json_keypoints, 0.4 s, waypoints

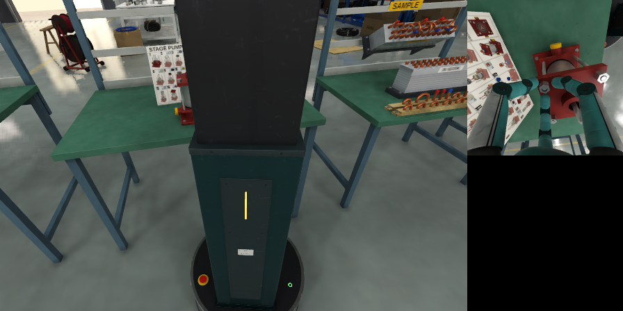R 536 229 991, -2 3 -100, -90 44 4, 28, tips 0 -22 153, 19 11 153, -20 11 152. Base. Camera -544 -9 1328, 78 7 -62, 7 -100 -3
{"arm": {"points": [538.9, 225.5, 1110.9, 557.4, 218.7, 990.1, 514.5, 239.7, 991.8], "thumb": [0.0, -21.9, 152.6], "index": [19.2, 11.1, 152.6], "middle": [-19.6, 11.3, 152.2]}, "base": [0.0, 0.0, 0.000]}

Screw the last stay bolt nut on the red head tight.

{"arm": {"points": [541.3, 228.1, 1110.9, 561.4, 235.5, 990.4, 514.5, 223.2, 991.6], "thumb": [0.0, -22.1, 152.6], "index": [20.2, 11.2, 152.6], "middle": [-20.1, 11.7, 152.4]}, "base": [0.0, 0.0, 0.001]}
